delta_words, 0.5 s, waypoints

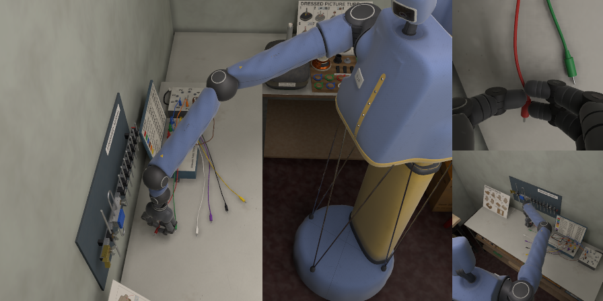R -304 1670 970, -14 99 5, 93 15 -34, 0, tips 0 -13 160, 15 5 158, -15 12 160. Base. Camera 2503, -1 77 64, 100 2 0

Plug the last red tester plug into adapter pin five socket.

R right 36 up 65 away 24 tipnear 10 cw 16 tipright 4t500515489i500491495m500485492 B500500499
